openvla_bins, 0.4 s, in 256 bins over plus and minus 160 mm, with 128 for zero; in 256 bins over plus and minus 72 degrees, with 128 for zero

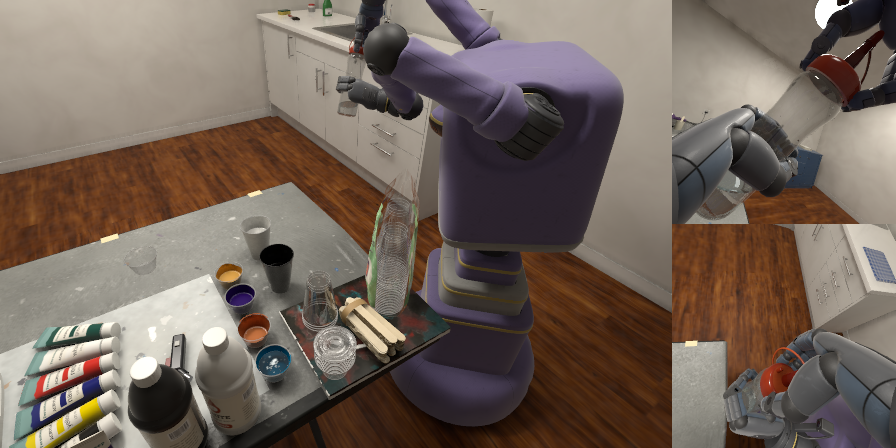R 60 -471 1026, -20 97 17, 10 -15 98, 40, tips 19 11 106, 26 67 106, 7 67 106. L 17 -386 1068, -66 -26 71, 71 8 70, 0, tips 19 -28 101, 26 -39 101, 7 -39 101. Camera 1439, 1 -80 -61

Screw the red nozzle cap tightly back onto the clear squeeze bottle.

129 129 128 123 153 133 78 127 128 128 128 128 128 128 128 128 128 128 128 128 128 128 0 128 128 128 128 128 128 128 128 128
